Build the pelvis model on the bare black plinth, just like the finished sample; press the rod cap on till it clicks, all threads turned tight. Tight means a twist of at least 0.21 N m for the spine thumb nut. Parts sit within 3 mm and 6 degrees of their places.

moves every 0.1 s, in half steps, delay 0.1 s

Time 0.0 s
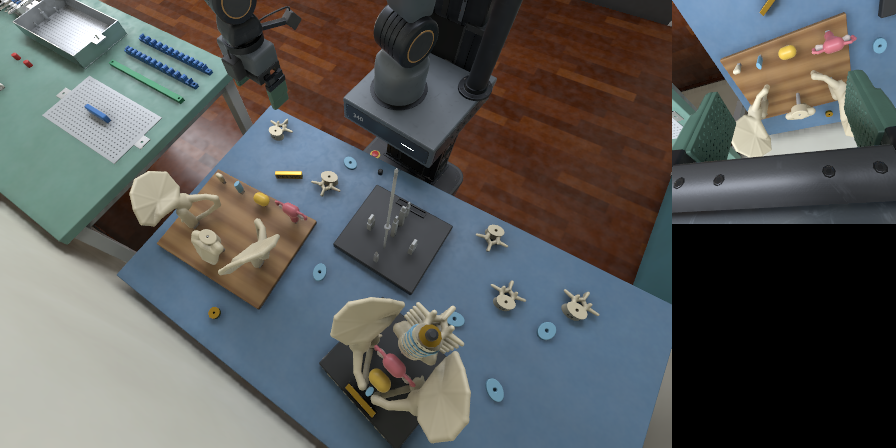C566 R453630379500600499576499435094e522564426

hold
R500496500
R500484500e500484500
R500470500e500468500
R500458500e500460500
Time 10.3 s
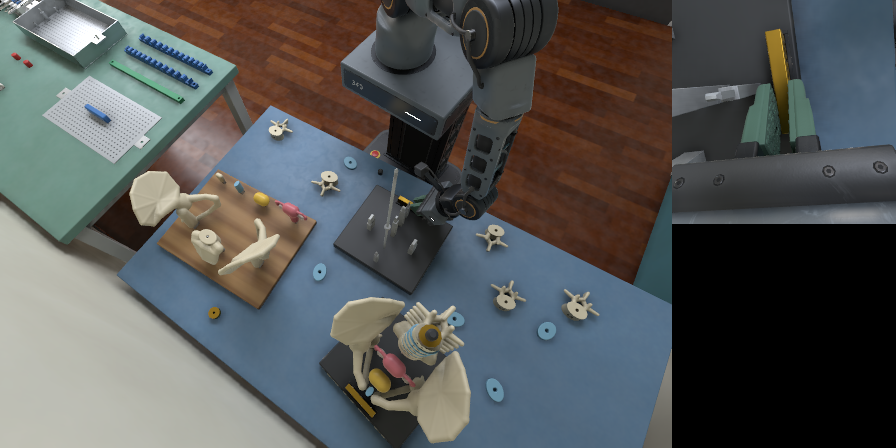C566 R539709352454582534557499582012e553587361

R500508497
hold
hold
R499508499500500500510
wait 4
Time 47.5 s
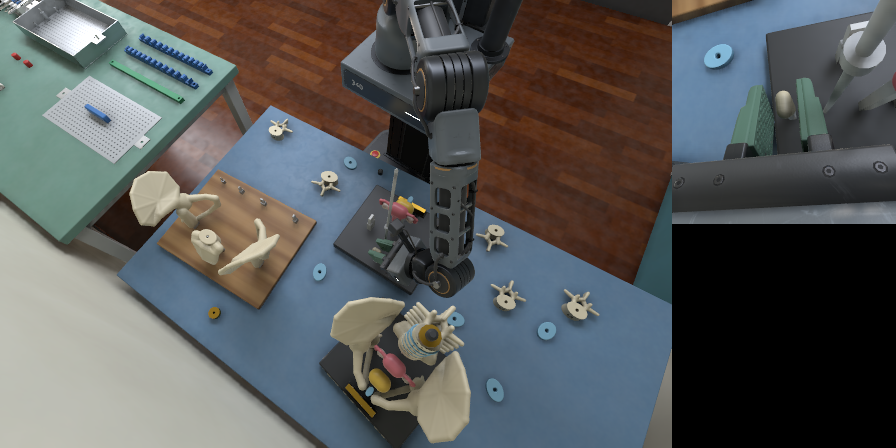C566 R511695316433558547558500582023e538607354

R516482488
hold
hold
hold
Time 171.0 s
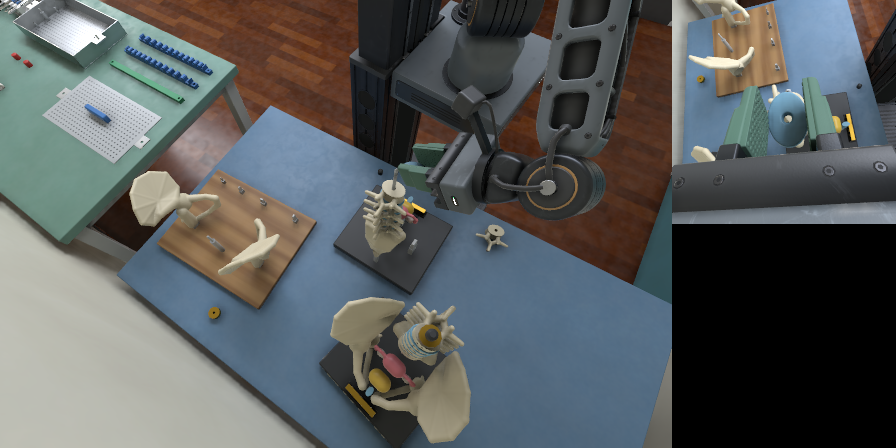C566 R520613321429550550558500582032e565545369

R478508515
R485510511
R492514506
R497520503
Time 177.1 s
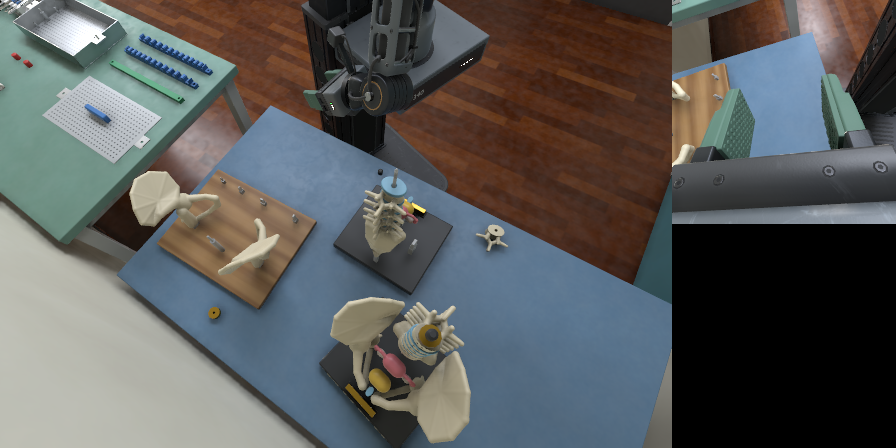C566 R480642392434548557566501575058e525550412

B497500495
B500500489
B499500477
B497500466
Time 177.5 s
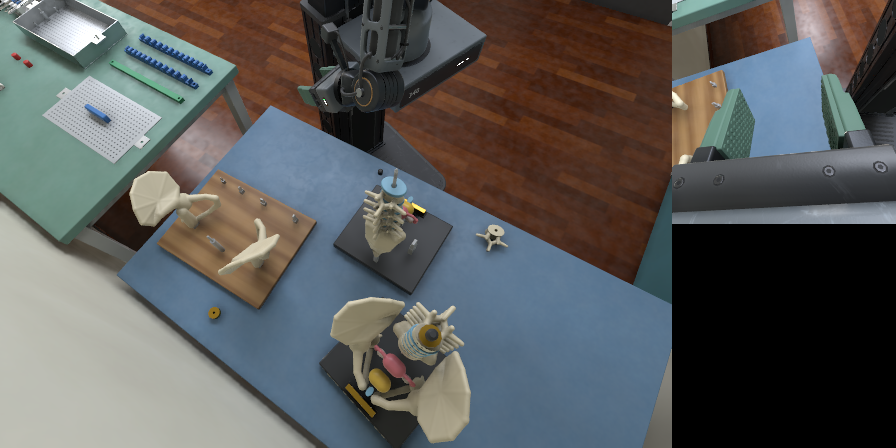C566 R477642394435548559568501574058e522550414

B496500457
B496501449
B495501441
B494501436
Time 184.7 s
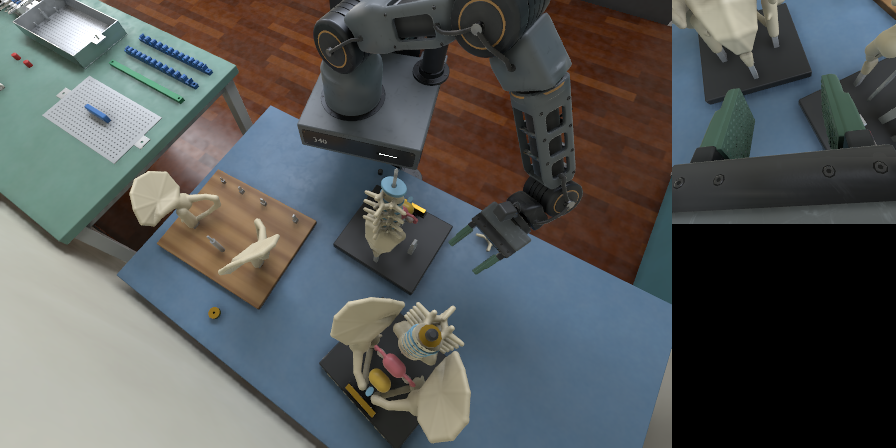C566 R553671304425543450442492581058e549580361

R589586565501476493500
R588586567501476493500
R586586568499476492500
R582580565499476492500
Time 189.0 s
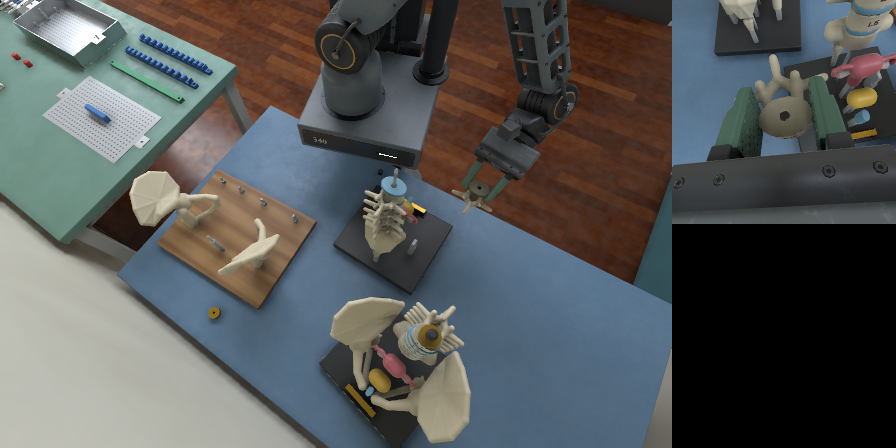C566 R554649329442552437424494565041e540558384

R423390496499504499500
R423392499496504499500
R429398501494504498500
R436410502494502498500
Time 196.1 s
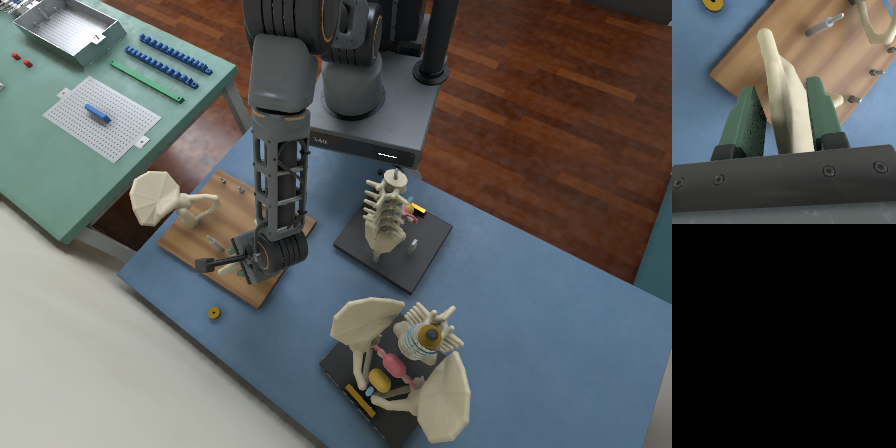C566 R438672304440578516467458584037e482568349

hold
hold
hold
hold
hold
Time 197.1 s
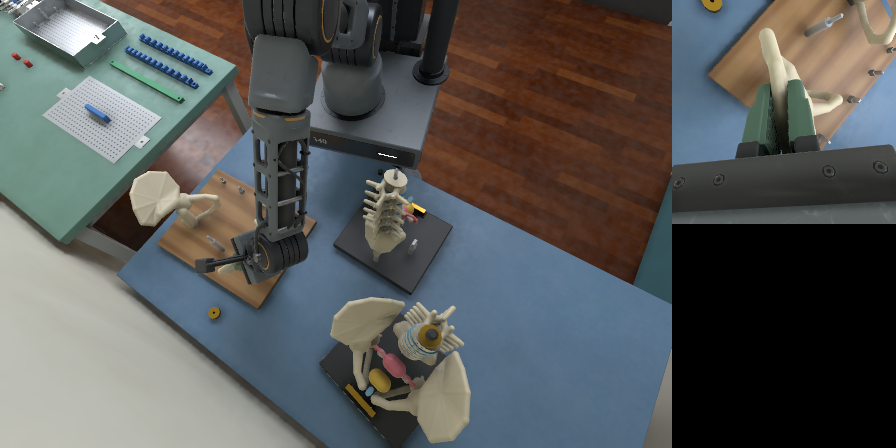C566 R438672304440578516467457584011e482568349

R500456500500498500500
R501454501500498500500
R500466500
R500484500
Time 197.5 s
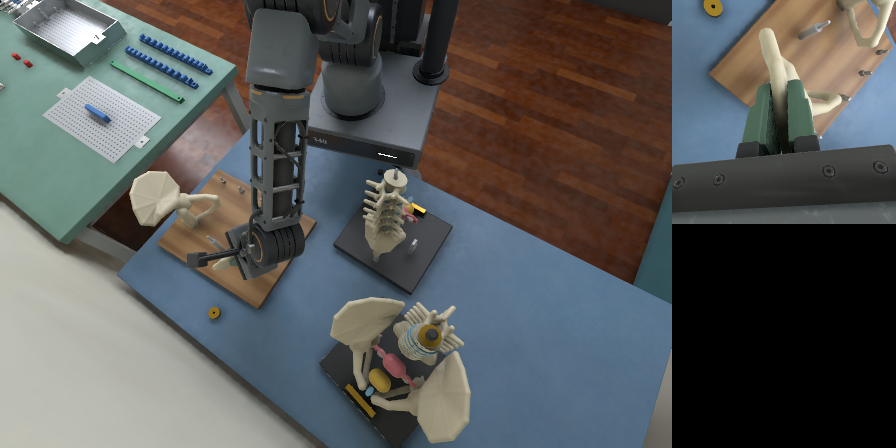C566 R438664304440579515466458584011e483564353

R500494500
hold
hold
R518480495497504500500
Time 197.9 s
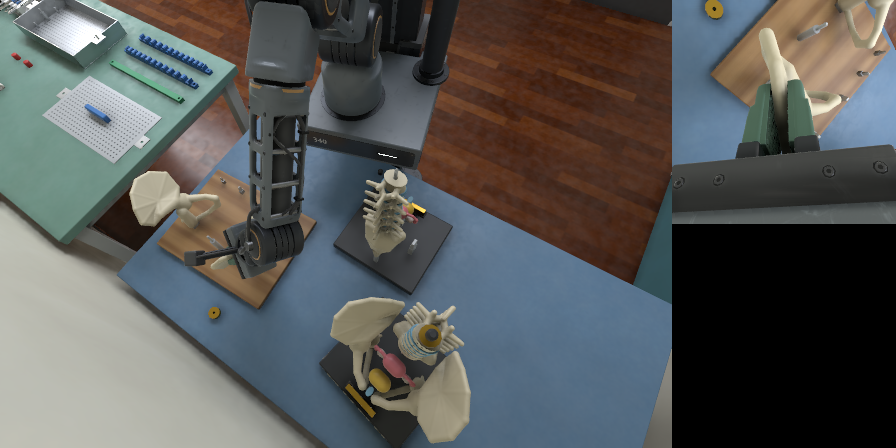C566 R438662304440579515466458584011e484563354

R539460489490508502500
R564434482482512503500
R581416475476514500500
R592404472472516499500
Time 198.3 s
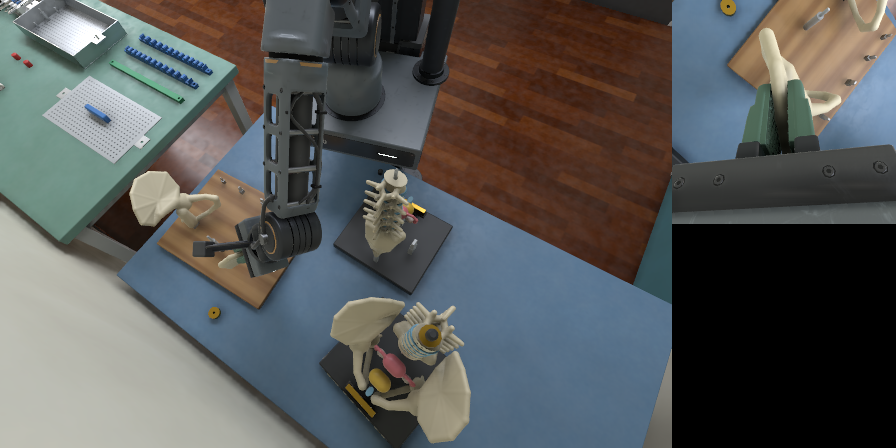C566 R448652301440579511472466590011e488559358

R595402474472518499500
R598404477471518496500
R598404477470518495500
R596404479470518498500
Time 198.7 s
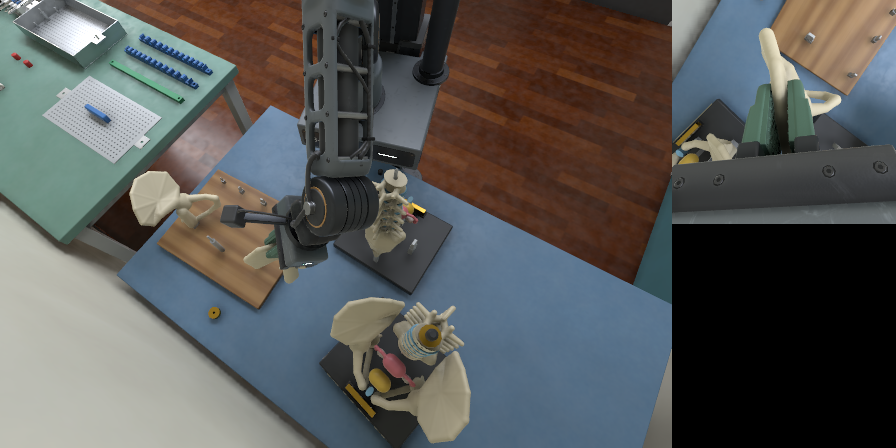C566 R469631296443582501484488598011e497551369

R599404478469516499500
R608414481470516498500
R617432486474516493500
R627468495485514484500
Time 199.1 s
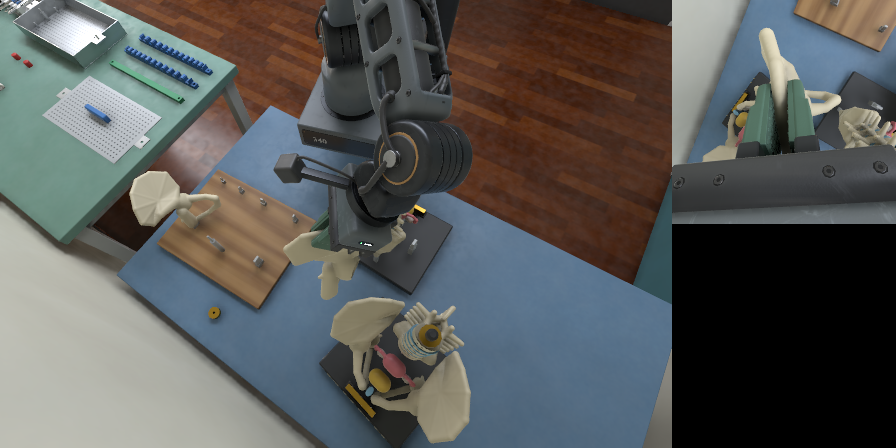C566 R492612292444582490497510599011e503548376

R634508506497510476500
R630542516513504474500
R619564523524496479500
R607584530536484489500
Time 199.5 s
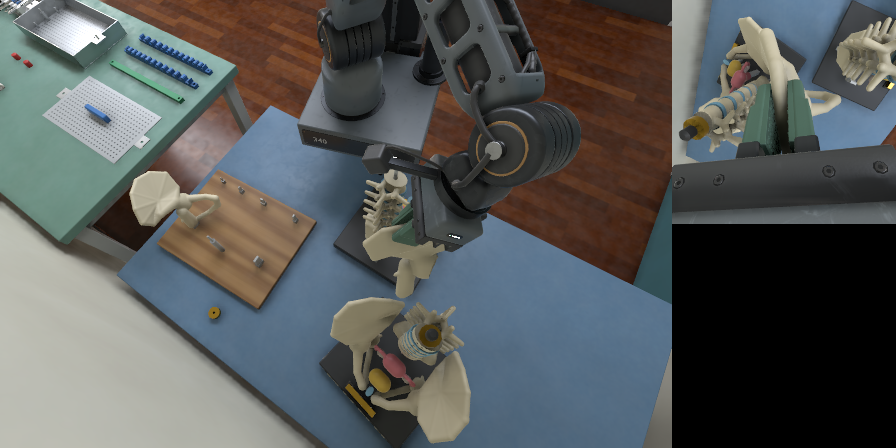C566 R520616294458591495504507600011e510549374

R593594537544474499500
R571604544549464511500
R548608548550456523500
R518596543540464522500
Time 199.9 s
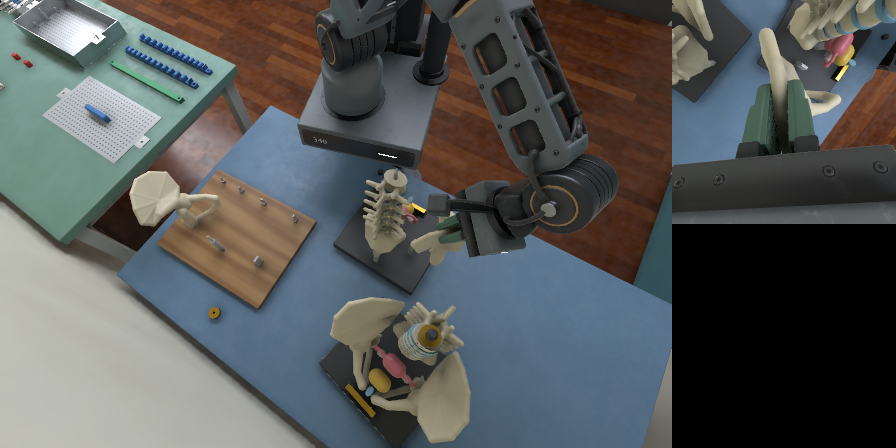C566 R537637303452587516483473595011e521558364

R496576531523478513500
R486556522512488505500
R489538512
R495520506
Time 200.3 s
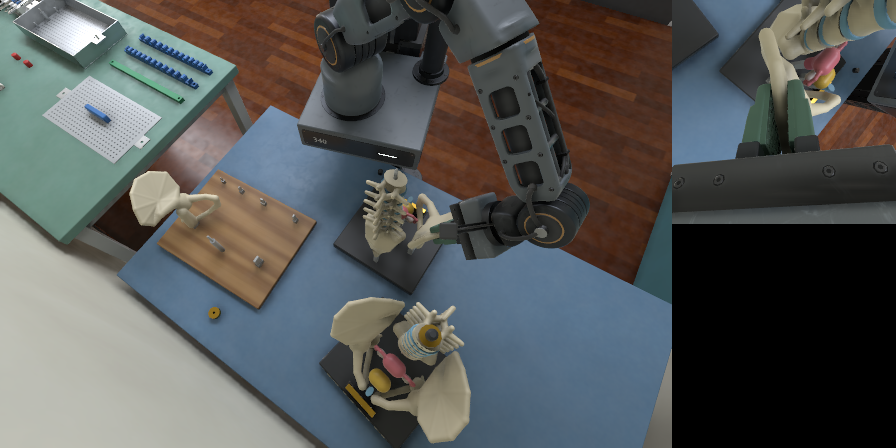C566 R537653309442579520472457586011e528565358

hold
hold
hold
R499500504504502501500
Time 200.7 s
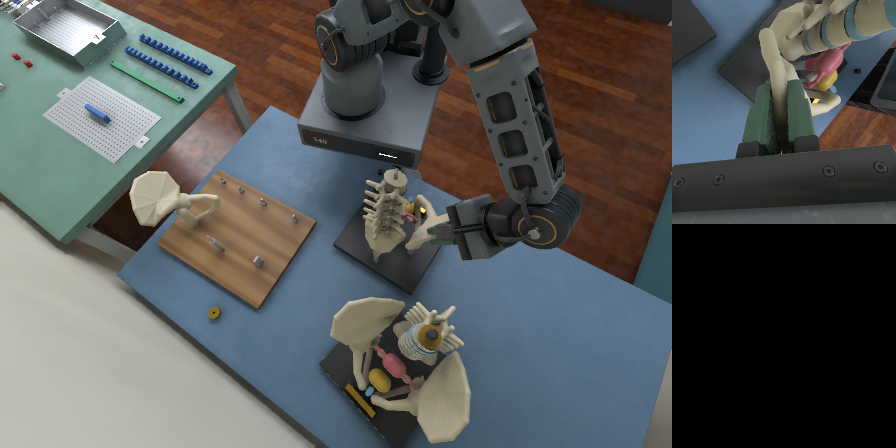C566 R536654309442579520472458586011e528566358

R498502509
R498502506
hold
hold
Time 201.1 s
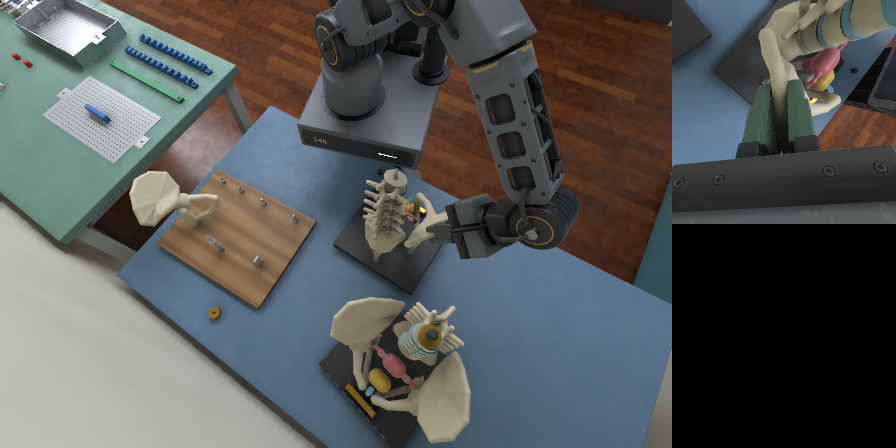C566 R536655311442578522473456586011e528566358

hold
R500504500501500501500
R499512501
R499514501
R499512501
R500512500
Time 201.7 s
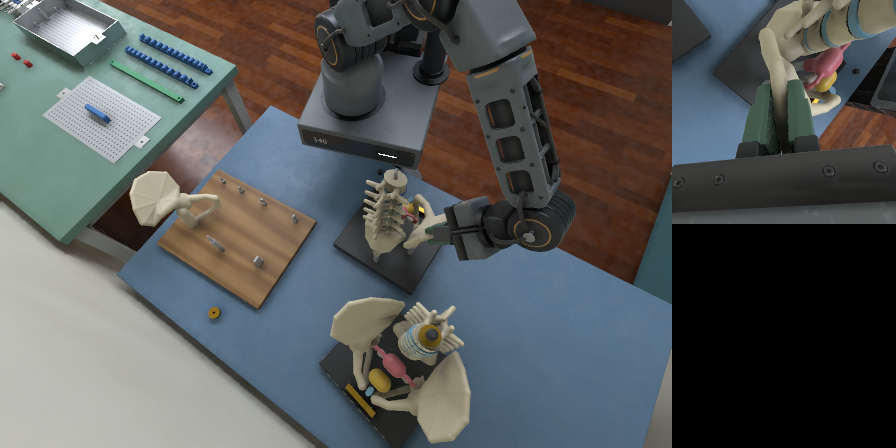C566 R536657311441578522473456586011e529567357

R500512500
R500506500
hold
hold
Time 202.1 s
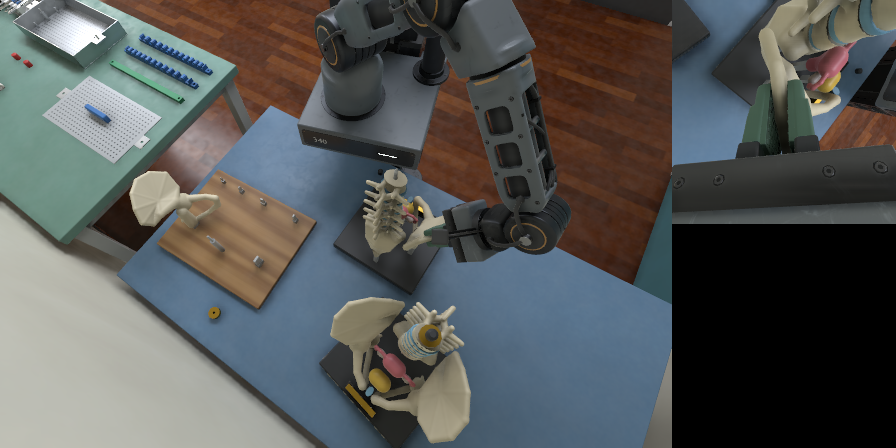C566 R536660311441578522473456585011e529568356

R500508500
R500518500
R500520500
R500518500
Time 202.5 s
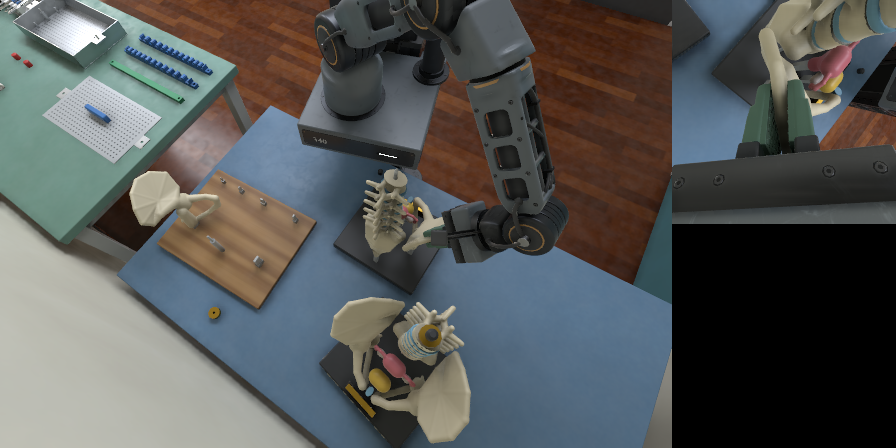C566 R536662311441578522473456585011e530569355

R500514500
R500510500
hold
R500504500
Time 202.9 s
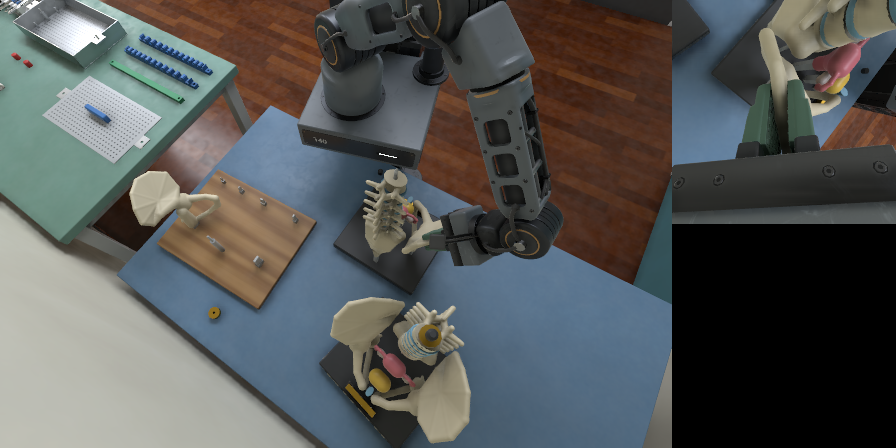C566 R536665311441578522473455585011e530571354

hold
hold
R499506501499500499535
hold
hold
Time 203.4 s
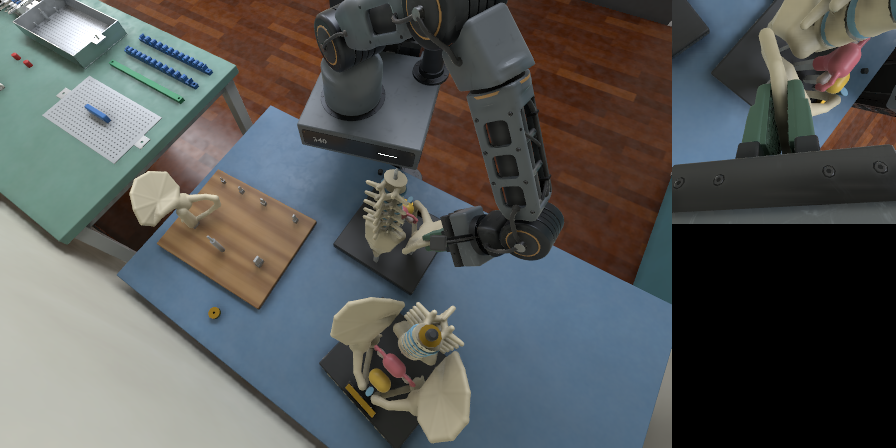C566 R536665310441578522473455585011e530571354

R499504501
hold
hold
hold
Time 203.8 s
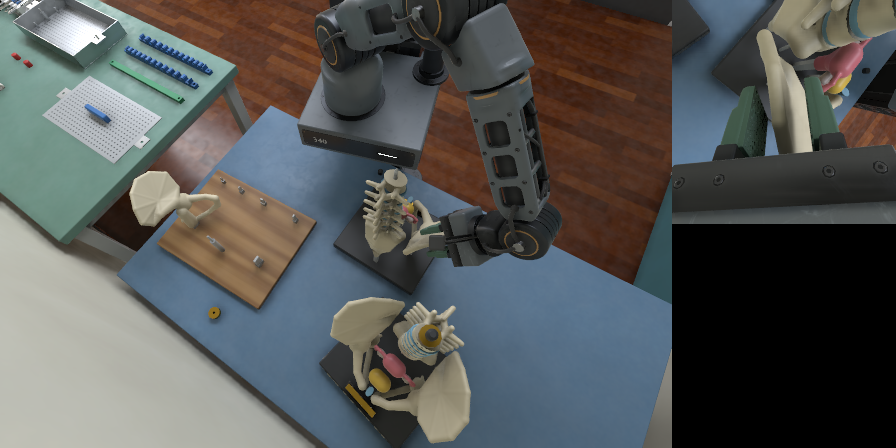C566 R536666311442578522473456585039e530571354

hold
R500498500
R512482495
R525466490501500501500
R532452485
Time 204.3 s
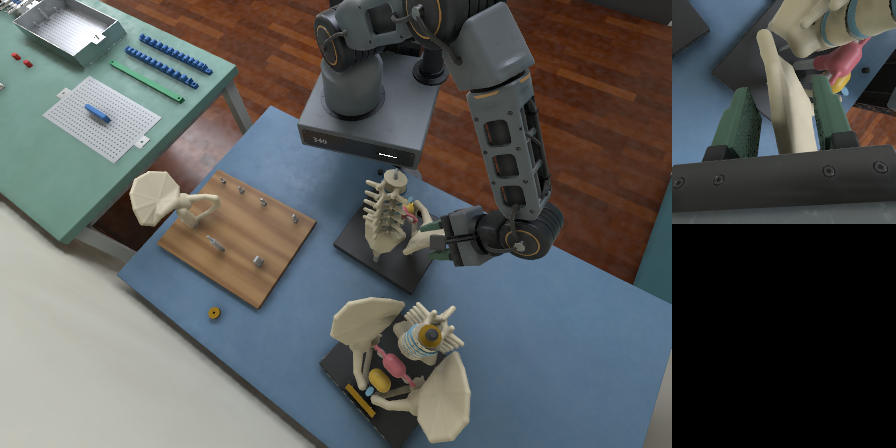C566 R537664310442578522473456585046e531571354

R527446481501504499500
R490440469498516487500
R446442458494528479500
R407458457491534476500
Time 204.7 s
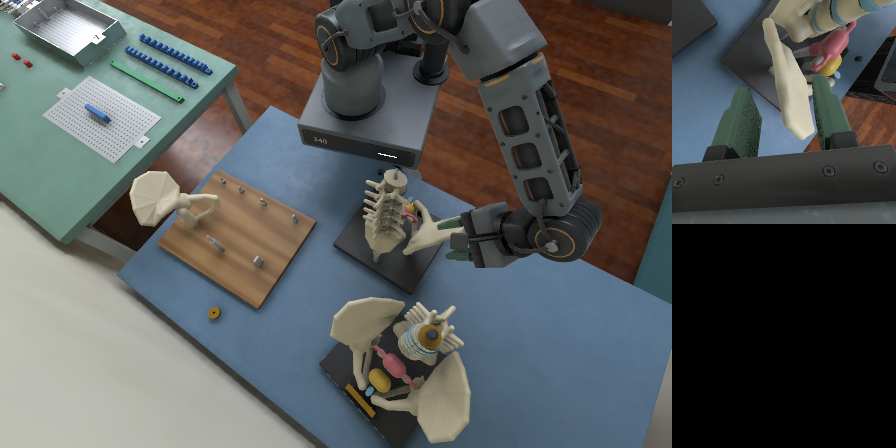C566 R541653306445580525476457587046e529569355

R386478466491536476500
R377498479493536481500
R376514486495534485500
R378530490496530489500
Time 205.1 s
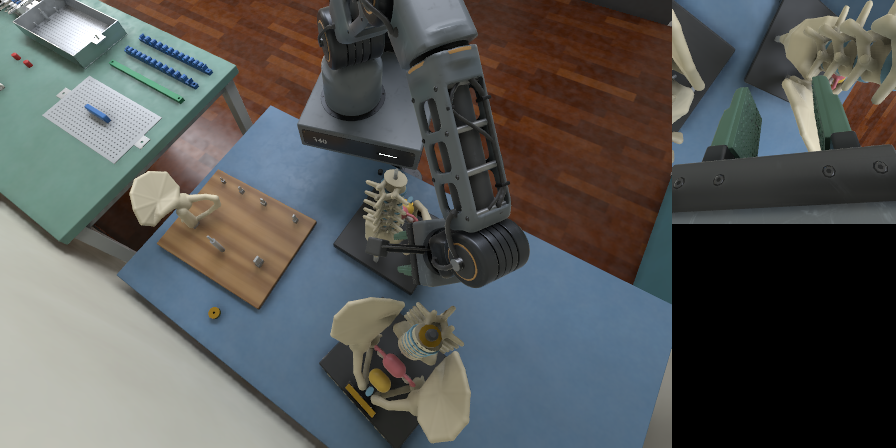C566 R517647298468589532494465593046e513563354

R379542492496528489500
R383554487494528492500
R384562483494528495500
R388566478493526496500
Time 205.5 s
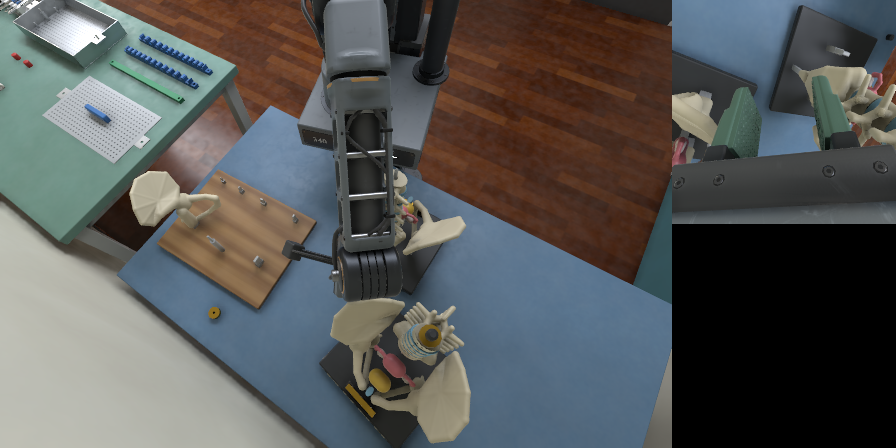C566 R491656295484592534512467594046e498565350

R391570478490524496500
R393570480489524498500
R394572481489524498500
R393574482487522499500
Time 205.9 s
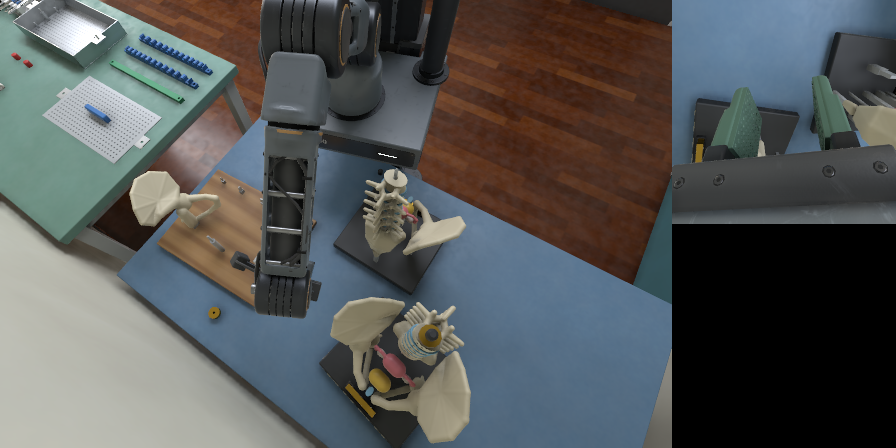C566 R467671291493595531530473591046e484574343

R391574484486522498500
R390572485484522500500
R389574487484522500500
R389574487483522501500
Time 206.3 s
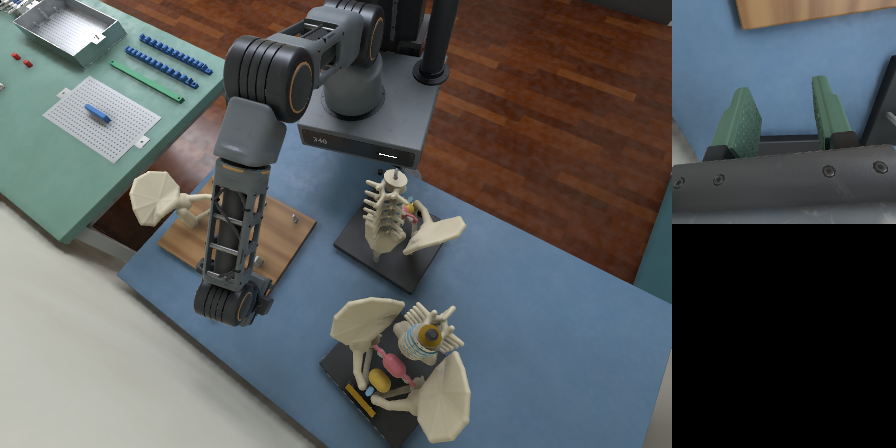C566 R443687287500598522545481587046e470588340

R393572488482520503500
R396568491480520504500
R404562490480518504500
R427548492485512505500
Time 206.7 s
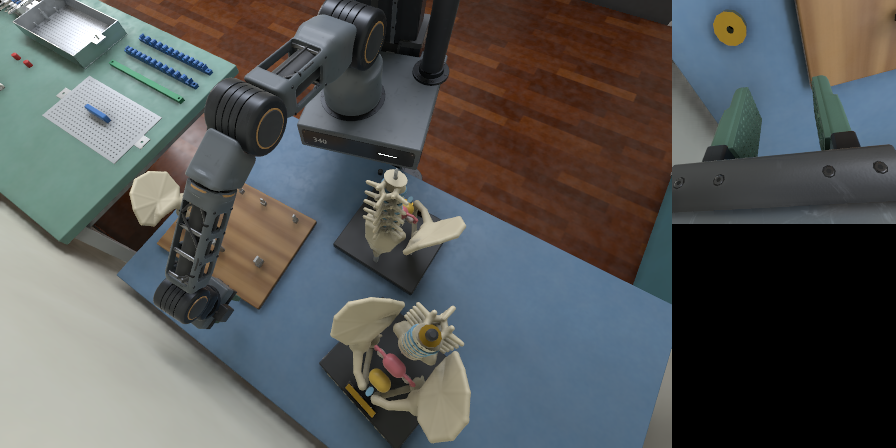C566 R419702285502600509559492580046e456606341

R453530493489508504500
R477514496
R493506499
R499502499499500501500
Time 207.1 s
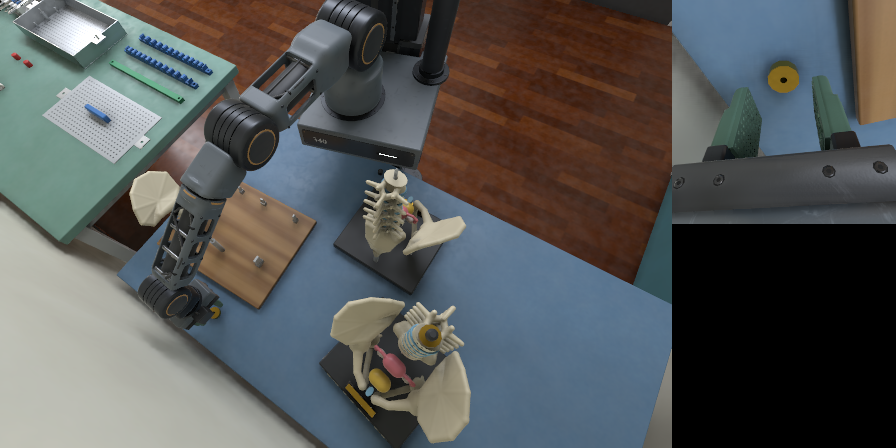C566 R407710284501600501565499576046e451618343

R501500499
hold
R501504499
R504522498
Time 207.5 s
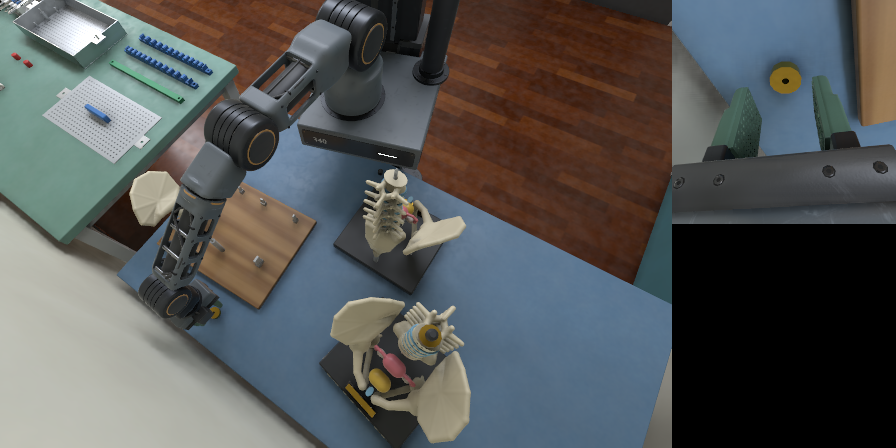C566 R407710284500600500565500576046e451618343

R505542497
R504546498
R501538499
R500520500
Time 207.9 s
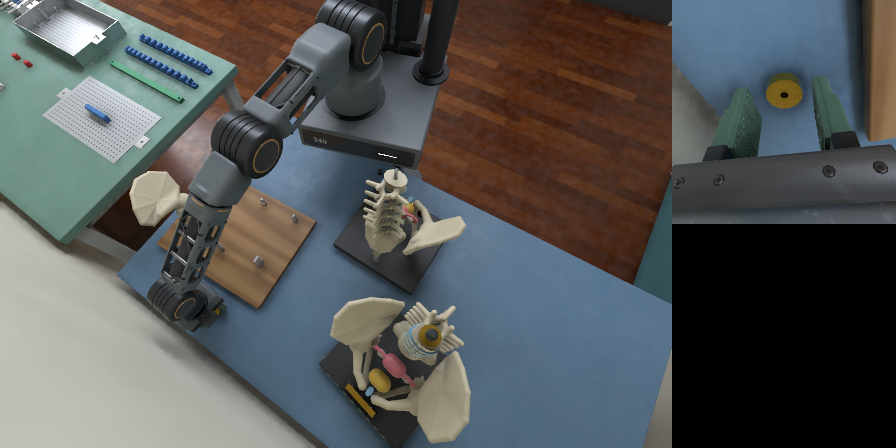C566 R408717284500600501565500576046e451625343

R500508500
hold
hold
R500500500500500500460
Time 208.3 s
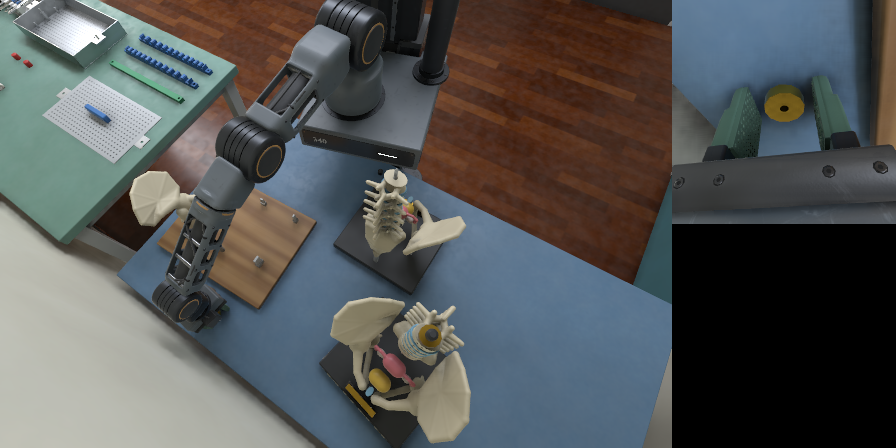C566 R408720283500600500565500576046e451628343

R500500500500500500460
R500500500500500500460
hold
R500498500500500500463
hold
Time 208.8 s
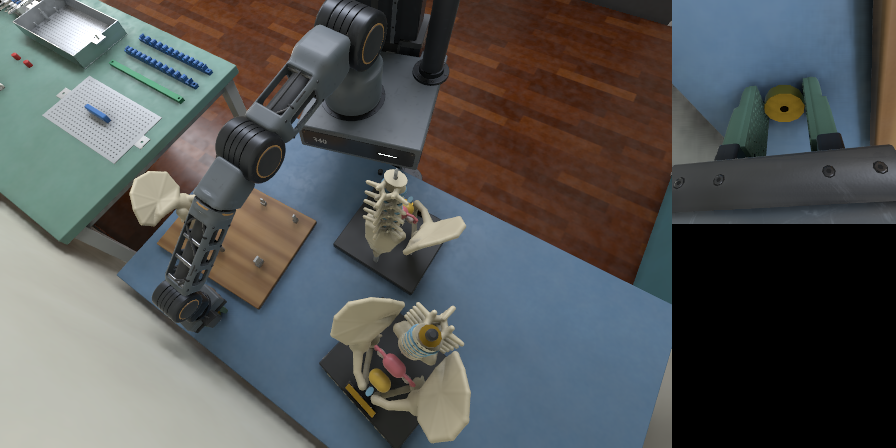C566 R408720283500600500565500576030e451628343

R500496500
R500480500
R503458503500498500500
R519436509503488497500
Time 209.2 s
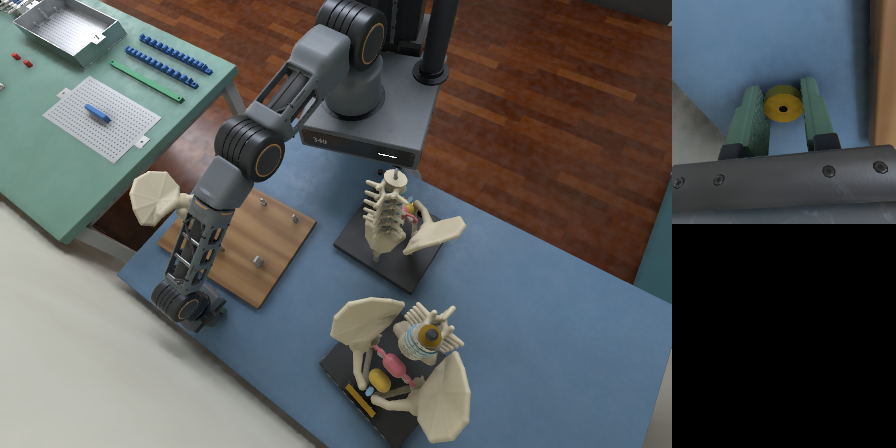C566 R408718283500600500565500576029e451626343

R541422517507476495500
R571418528511462491500
R593422537513450488500
R600418535513446488500
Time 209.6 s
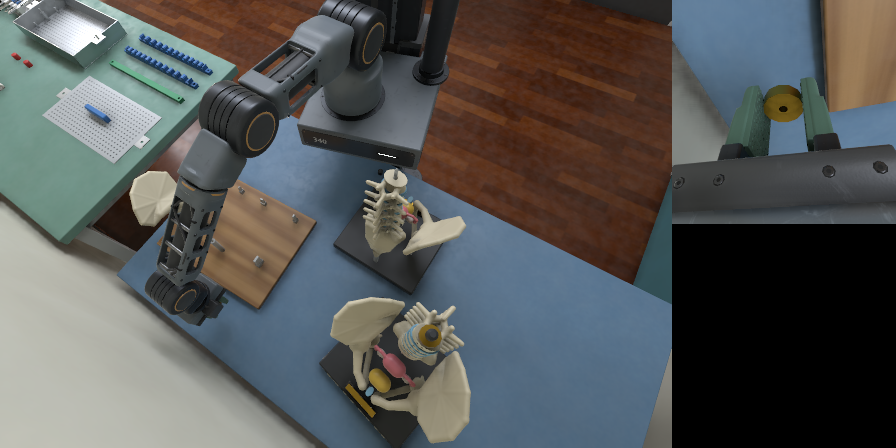C566 R417703287503600504551495586029e454604343

R597412530512446489500
R591406524508448491500
R589402520505450491500
R589400520504452493500
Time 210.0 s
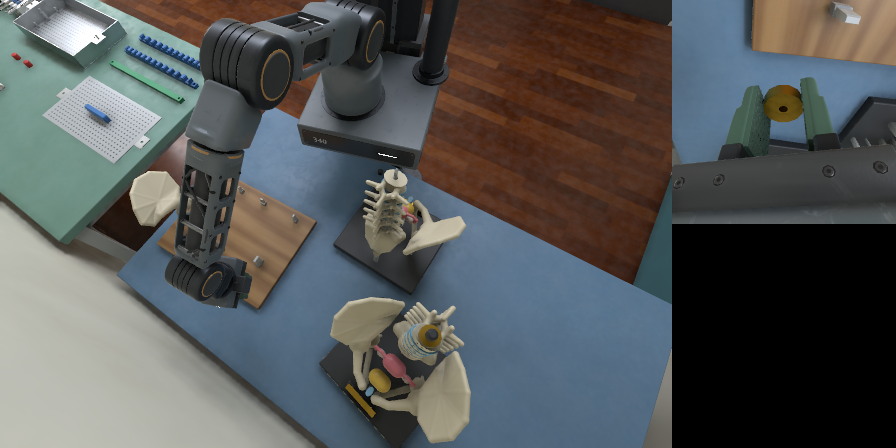C566 R437684294506599514512486598029e465581346

R589402520502452494500
R589404523502450494500
R591406527501450493500
R592408528500450494500
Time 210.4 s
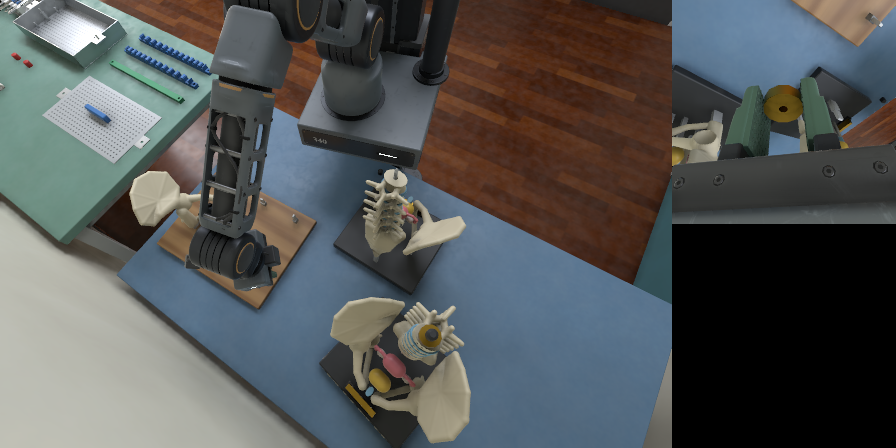C566 R456663299504599517476485596029e479564355

R593408531500450494500
R594408533498448493500
R591410533495450493500
R590410534493450493500
